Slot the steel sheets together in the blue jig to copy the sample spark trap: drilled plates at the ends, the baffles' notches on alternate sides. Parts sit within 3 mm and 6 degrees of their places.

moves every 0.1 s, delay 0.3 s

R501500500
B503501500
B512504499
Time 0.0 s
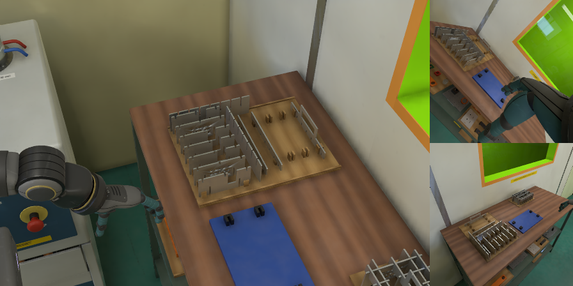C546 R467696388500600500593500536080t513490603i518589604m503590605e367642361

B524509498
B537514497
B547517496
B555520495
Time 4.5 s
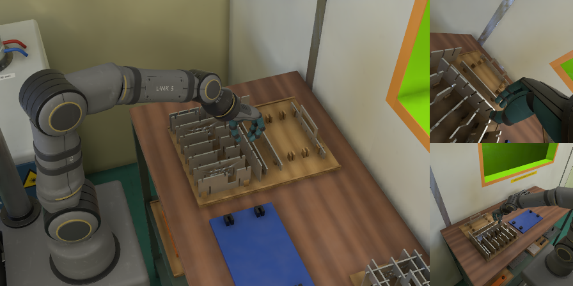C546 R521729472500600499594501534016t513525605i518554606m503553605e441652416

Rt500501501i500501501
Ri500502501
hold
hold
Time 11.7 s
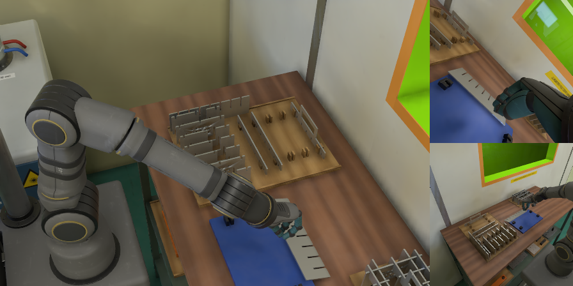C546 R537732408502600504595497531000t511537603i519544606m503545604e443652409

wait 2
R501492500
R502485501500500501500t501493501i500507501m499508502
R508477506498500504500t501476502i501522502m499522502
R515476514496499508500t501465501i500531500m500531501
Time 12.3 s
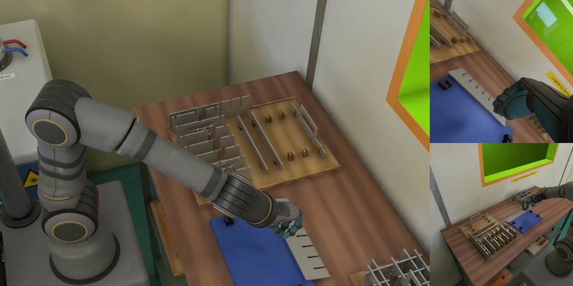C546 R537732408502600504595497531000t512537604i519544606m504545604e443652409

R525482523494499512500t501469500i499529499m500524500
R532492529493499515500t500481499m500516499
R532510529493499515500m500507499
R528526525493499513500
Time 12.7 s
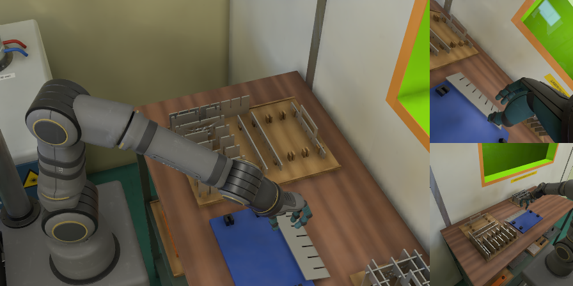C546 R539726410498600502595501531041t512513606i519566607m503568607e443652409

R519538517495500509500
R511543509
R505539503
R501533501500500500500
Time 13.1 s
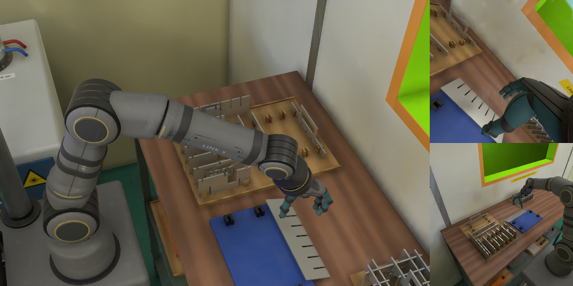C546 R548729418482598494593519532065t512500605i518579606m503578606e456655413

R500521500
hold
hold
hold
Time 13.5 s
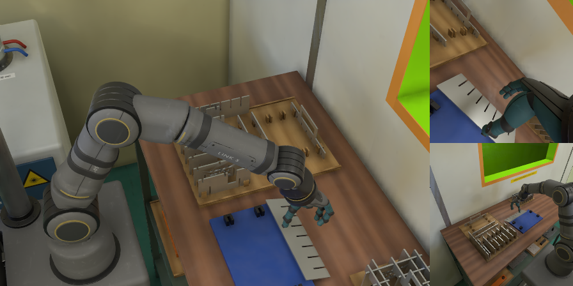C546 R550741420480598493593522531066t512500605i518579606m503579605e463659415

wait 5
R499504499
R498509498
R497514498
R497517498
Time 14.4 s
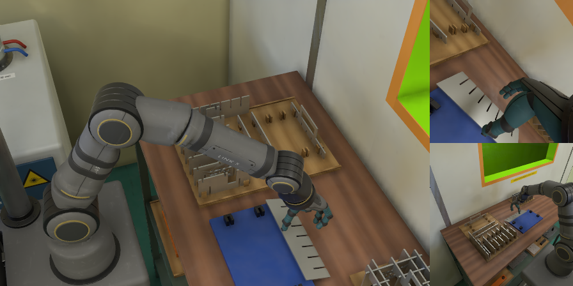C546 R549742420480598493593521531066t512500605i518579606m503579605e464659415

R497517498
R497516498
R498513499
R498510499
